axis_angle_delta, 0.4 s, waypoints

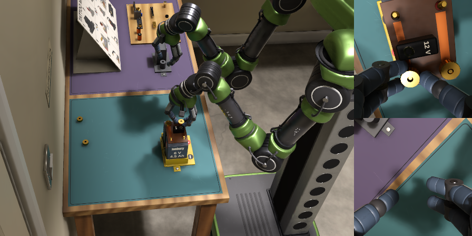R 462 -261 172, 4 -2 -100, -74 67 -4, 30, tips 0 -24 146, 12 23 147, -12 23 146. L 442 13 129, 0 0 -100, 96 -29 0, 13, tips 0 15 145, 12 -14 146, -12 -16 146. Base. Camera 677 1080 1365, -14 -65 -75, -99 14 6

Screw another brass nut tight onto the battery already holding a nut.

right position: 0.0 0.0 0.0; gripper: 3.0; thumb: 0.0 0.0 0.0; index: 0.0 0.0 0.0; middle: 0.0 0.0 0.0
left position: 0.0 0.0 0.0; rotation: 0.00 0.00 1.00 19.8; gripper: 1.4; thumb: 0.0 0.1 0.0; index: 0.0 -0.1 0.0; middle: 0.0 -0.1 0.0
base: 0.0 0.0 0.0
